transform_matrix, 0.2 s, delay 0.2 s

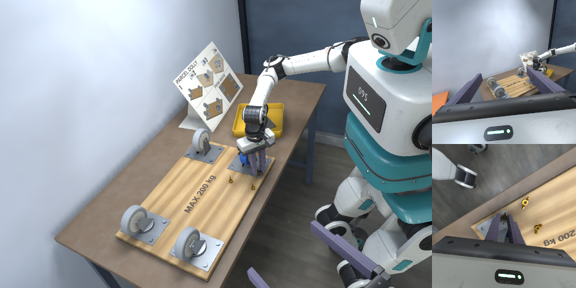R 418 -163 48, 0 0 -100, 96 28 0, 21. L 460 406 427, 46 -89 -7, -89 -46 3, 128. Base. Camera 536 686 919, 2 -77 -64, -98 10 -15
right matrix: -0.284 0.959 -0.002 0.418 0.959 0.284 0.005 -0.163 0.005 -0.001 -1.000 0.048; gripper: 0.021
left matrix: 0.059 -0.886 0.459 0.460 -0.048 -0.462 -0.885 0.406 0.997 0.030 -0.070 0.427; gripper: 0.128
base: 0.000 0.000 0.000

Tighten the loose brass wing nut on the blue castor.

right matrix: -0.208 0.978 -0.001 0.418 0.978 0.208 0.005 -0.163 0.005 0.000 -1.000 0.048; gripper: 0.000
